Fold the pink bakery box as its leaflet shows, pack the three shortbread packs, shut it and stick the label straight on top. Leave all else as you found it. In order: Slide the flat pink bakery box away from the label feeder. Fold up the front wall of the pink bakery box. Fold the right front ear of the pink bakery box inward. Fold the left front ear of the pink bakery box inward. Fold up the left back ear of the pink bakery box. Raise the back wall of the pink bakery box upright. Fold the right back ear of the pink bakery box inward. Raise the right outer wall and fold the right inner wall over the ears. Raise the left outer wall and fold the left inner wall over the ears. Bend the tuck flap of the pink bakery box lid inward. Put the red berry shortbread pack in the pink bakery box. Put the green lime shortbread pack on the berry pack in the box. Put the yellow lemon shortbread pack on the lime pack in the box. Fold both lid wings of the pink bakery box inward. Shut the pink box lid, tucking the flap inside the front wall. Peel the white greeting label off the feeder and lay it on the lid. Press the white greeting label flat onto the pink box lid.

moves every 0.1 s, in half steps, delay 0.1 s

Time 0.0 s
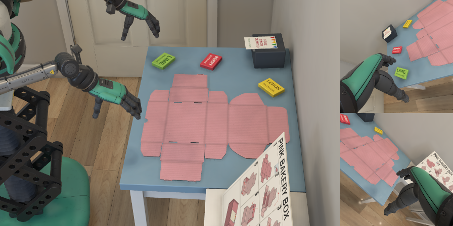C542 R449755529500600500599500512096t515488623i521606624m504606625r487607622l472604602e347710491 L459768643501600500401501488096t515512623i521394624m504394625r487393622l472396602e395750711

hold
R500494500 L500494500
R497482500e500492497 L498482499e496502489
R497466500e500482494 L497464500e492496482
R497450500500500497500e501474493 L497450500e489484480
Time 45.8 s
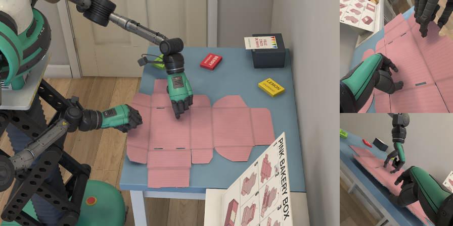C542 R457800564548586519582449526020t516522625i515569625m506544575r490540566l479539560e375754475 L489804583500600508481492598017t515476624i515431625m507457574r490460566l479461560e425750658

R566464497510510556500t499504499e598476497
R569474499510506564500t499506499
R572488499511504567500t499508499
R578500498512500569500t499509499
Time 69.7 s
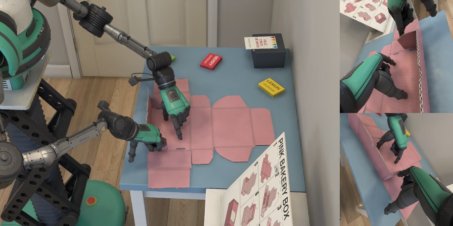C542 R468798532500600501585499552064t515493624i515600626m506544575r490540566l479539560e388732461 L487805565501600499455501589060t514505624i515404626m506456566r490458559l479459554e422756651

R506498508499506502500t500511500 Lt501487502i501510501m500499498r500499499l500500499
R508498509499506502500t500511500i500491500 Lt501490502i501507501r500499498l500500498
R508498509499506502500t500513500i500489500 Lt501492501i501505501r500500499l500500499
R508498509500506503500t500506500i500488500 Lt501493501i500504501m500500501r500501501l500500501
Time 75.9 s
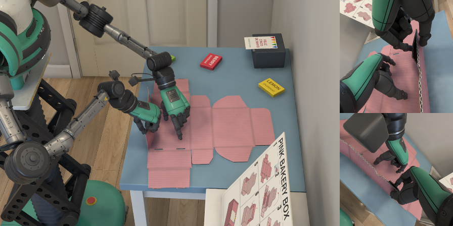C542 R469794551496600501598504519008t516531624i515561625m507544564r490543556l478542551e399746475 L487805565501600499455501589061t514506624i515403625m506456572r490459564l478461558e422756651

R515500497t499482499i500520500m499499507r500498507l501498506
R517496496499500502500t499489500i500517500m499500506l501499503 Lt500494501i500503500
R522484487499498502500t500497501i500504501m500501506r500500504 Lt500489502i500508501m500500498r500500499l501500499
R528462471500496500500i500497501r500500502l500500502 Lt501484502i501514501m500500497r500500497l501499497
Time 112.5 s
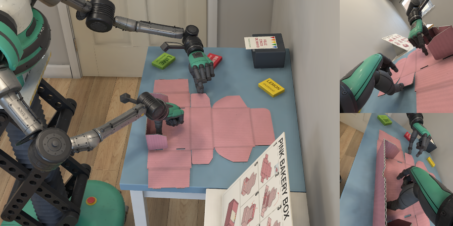C542 R481805563500600500549499587051t515503625i514592626m506544573r490540565l479540559e411745484 L511797603512577437486564575023t514482625i515431625m506457574r490460566l478461560e427751652

L504480477t504484498
L503482479499500502500t504484497
L504486493506500502500t504483497
L505498510517500504500
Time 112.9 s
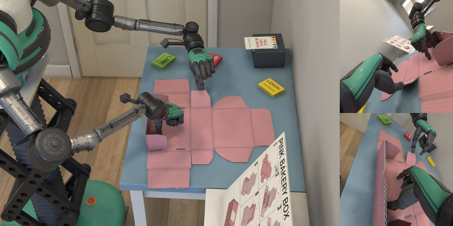C542 R481805563500600500549499587051t515503625i514592626m506544573r490540565l479540559e411745484 L511793601512578438485563576012t516471624i515431625m506457574r490460566l478461560e426752653

L507520522530500508500
L508536525540500508500t499507501
L507532517529500506500t498511502
Lt498510502
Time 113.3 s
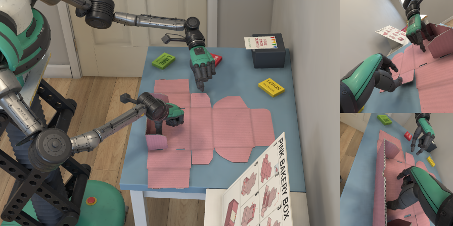C542 R481805563500600500549500587050t515503625i514593626m506544573r490540565l479540559e411745484 L511798606508590457483544588011t517470623i515431625m506457574r490460566l478461560e426750656

Lt498505501
hold
Lt499501500
L504512495503502500500
L505530485507504501500
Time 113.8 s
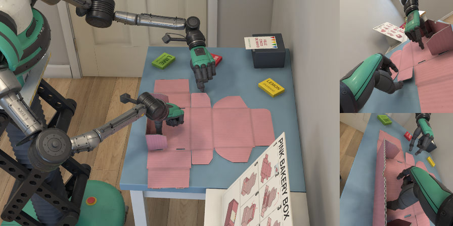C542 R481805563500600500549500587050t515503625i514593626m506544573r490540565l479540559e411745484 L511799606508590458483543589016t515475624i515431625m506457574r490460566l478461560e427750656

L504534471
L503522457
L502494449
L503464444
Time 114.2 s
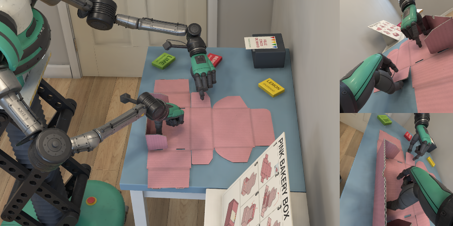C542 R481805563500600500549500587050t515503625i514592626m506544573r490540565l479540559e411745484 L511802599507591460484541590017t515476624i515431625m506457574r490460566l478461560e428751652

L504454437507500501500e502498501
L503464426516500503500e512490495
L504486419523500504500t501498500e520486477
L502510418524500505500t501497500
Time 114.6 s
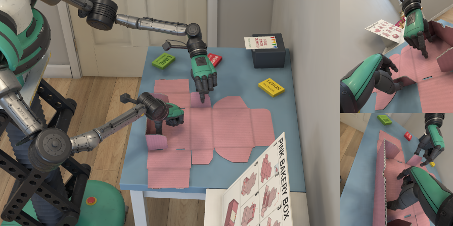C542 R481805563500600500549500587050t515503625i514592626m506544573r490540565l479540559e411745484 L511795586505595469483532593019t514478625i515431625m506457574r490460566l478461560e430749650

L502530425527500505500
L501552440527500505500t501496499
L503550463520500504500
L504536483
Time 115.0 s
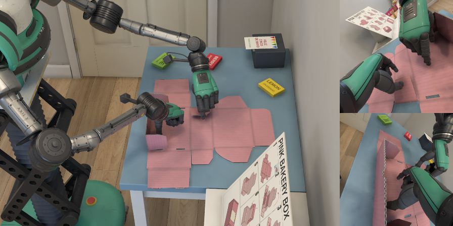C542 R481805563500600500549500587050t515503625i514593626m506544573r490540565l479540559e411745484 L510802574502599485483515597017t515476624i515431625m506457574r490460566l478461560e434746640

L504522495503500500500
Lt499496500
L502506507502506501500
L503480521507516504500t499496500
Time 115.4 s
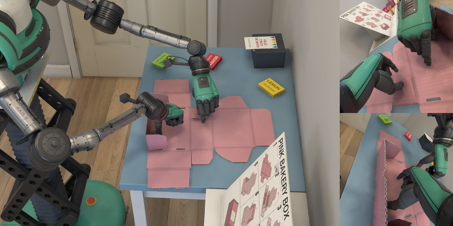C542 R481805563500600500549500587050t515503625i514593626m506544573r490540565l479540559e411745484 L510802574502599488484512598016t515475624i515431625m506457574r490460566l478461560e435746639

L509464539511520499500
L518468553515520492500
L519502561512518474500t500501500
L520532562505514446500t500502500
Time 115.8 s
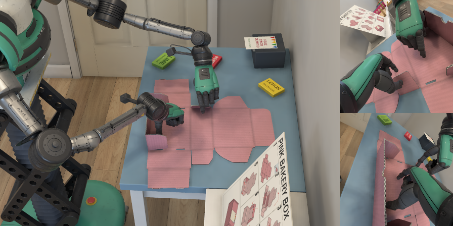C542 R481805563500600500549500587050t515503625i514593626m506544573r490540565l479540559e411745484 L513797584508600497498504600014t515473624i515431625m506457574r490460566l478461560e437743644

L512542550501510443500
L506526526500506466500t500502500
hold
L506504500
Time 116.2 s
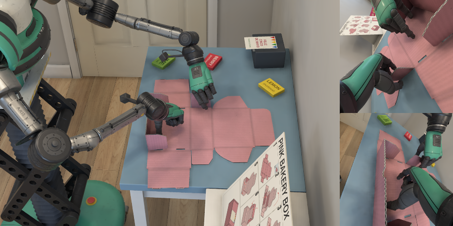C542 R481805563500600500549500587050t515503625i514592626m506544573r490540565l479540559e411745484 L514802590534594496504503600017t515475624i515431625m506457574r490460566l478461560e429749653

hold
hold
hold
L504502498t500496500i500504500
hold
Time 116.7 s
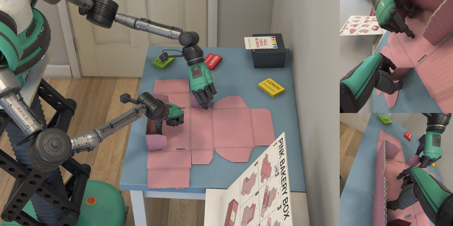C542 R481805563500600500549500587050t515503625i514592626m506544573r490540565l479540559e411745484 L514802590534594496504503600017t515476624i515431625m506457574r490460566l478461560e429749653

Li500504500
Lt500497500i500504500
L504504498500498500500t500497500i500504500
Lt500497500i500504500
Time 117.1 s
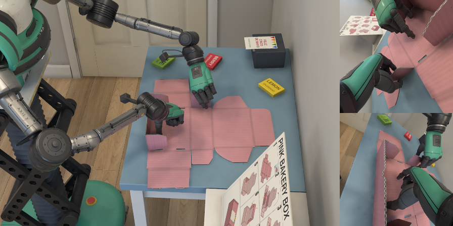C542 R481805563500600500549500587050t515503625i514592626m506544573r490540565l479540559e411745484 L514802590534594496503503600010t515471624i515436625m506457574r490460566l478461560e429749653

Lt500497500i500505500
Lt500497500i501505500
Lt500497500i501505500
Lt500497500i501505500
